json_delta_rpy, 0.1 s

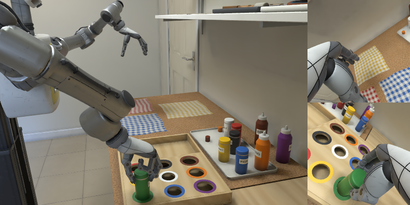R 378 -448 113, -1 0 -100, 100 0 -1, 36, tips 14 23 134, 25 77 136, 7 75 135, -11 46 60. L 513 291 373, 0 0 -100, -100 0 0, 104, tips 9 10 133, 25 -112 135, 7 -113 135, -11 -113 131. Base. Camera 256 -1116 568, 23 92 -32, 97 -26 -4

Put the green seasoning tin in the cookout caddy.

{"right": {"position": {"x": 0.1, "y": 0.0, "z": -1.9}, "grip": 0.20}}
